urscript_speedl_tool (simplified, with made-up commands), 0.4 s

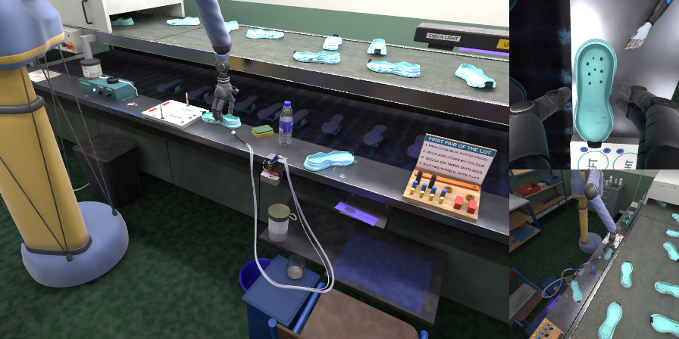R -152 759 1681, 0 100 0, -52 0 -85, 80, tips 0 -52 177, 15 50 179, -15 50 178. Base. Camera 1562, 0 55 83, 100 -1 0

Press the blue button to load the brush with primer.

speedl(in_tool([0.000, 0.000, -0.006, 0.00, 0.00, 0.00]), a=5)
rq_move(121)
set_thumb([0.000, 0.000, 0.000])
set_index([0.000, 0.000, 0.000])
set_middle([0.000, 0.000, 0.000])
set_base([0.000, 0.000, 0.000])
